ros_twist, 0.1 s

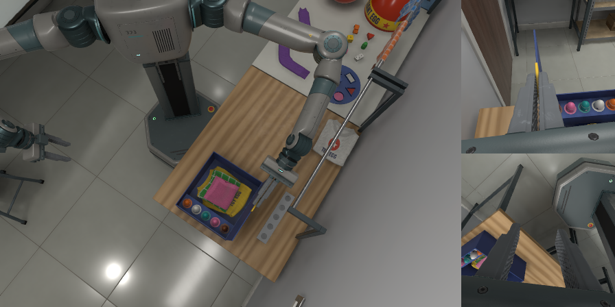R 420 -407 384, 0 34 -94, -100 1 0, 51. L 748 274 417, 58 -62 -52, -69 -72 9, 4. Base. Camera 907 132 1586, -29 7 -95, 18 98 1

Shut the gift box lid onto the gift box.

right_twist: {linear: {x: 0.000, y: 0.000, z: 0.000}, angular: {x: 0.00, y: 0.00, z: 0.00}}
right_gripper: {position: 0.051}
left_twist: {linear: {x: -0.049, y: -0.045, z: 0.007}, angular: {x: 0.15, y: -0.14, z: 0.01}}
left_gripper: {position: 0.005}
cmd_vel: {linear: {x: 0.000, y: 0.000}, angular: {z: 0.00}}
